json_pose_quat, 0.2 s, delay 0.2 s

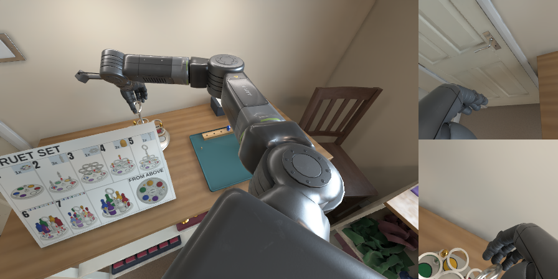R 609 -332 211, 0 0 -100, 75 -66 0, 46, tips 14 16 125, 21 76 125, 4 79 125, -13 77 121, -28 79 109. L 567 210 458, 0 0 -100, -100 0 0, 96, tips 15 12 123, 21 -106 124, 4 -106 125, -13 -107 122, -28 -104 102. Base. Head -54 46. Camera 55 -66 600, 38 -56 -73, -81 -59 2
{"right": {"position": [0.609, -0.332, 0.211], "rotation": [0.001, -0.912, -0.410, 0.000], "gripper": 0.046, "thumb": [0.014, 0.016, 0.125], "index": [0.021, 0.076, 0.125], "middle": [0.004, 0.079, 0.125], "ring": [-0.013, 0.077, 0.121], "little": [-0.028, 0.079, 0.109]}, "left": {"position": [0.567, 0.210, 0.458], "rotation": [0.002, 0.707, -0.707, -0.001], "gripper": 0.096, "thumb": [0.015, 0.012, 0.123], "index": [0.021, -0.106, 0.124], "middle": [0.004, -0.106, 0.125], "ring": [-0.013, -0.107, 0.122], "little": [-0.028, -0.104, 0.102]}, "base": [0.000, 0.000, 0.000], "head": [-0.943, 0.807]}

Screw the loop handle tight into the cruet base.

{"right": {"position": [0.609, -0.334, 0.210], "rotation": [0.003, -0.963, -0.269, 0.000], "gripper": 0.029, "thumb": [0.016, 0.030, 0.122], "index": [0.021, 0.070, 0.124], "middle": [0.004, 0.074, 0.125], "ring": [-0.013, 0.072, 0.121], "little": [-0.028, 0.074, 0.109]}, "left": {"position": [0.566, 0.210, 0.458]}}
